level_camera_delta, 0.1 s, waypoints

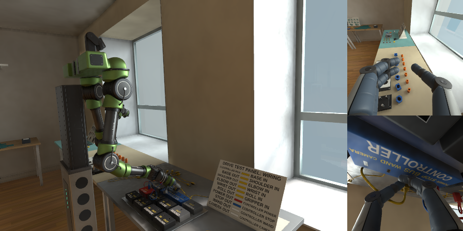R -18 665 1344, 36 80 49, -91 17 39, 0, tips 0 -7 142, 12 -5 142, -12 13 147. L -516 218 2028, -44 35 82, 89 7 45, 24, tips 0 21 145, 12 -19 146, -12 -20 147. Base. Camera 719, -1 11 99, 100 5 0

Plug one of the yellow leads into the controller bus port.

R499508499499501501500t500522487i500489493m500474487 L502500501500500500500
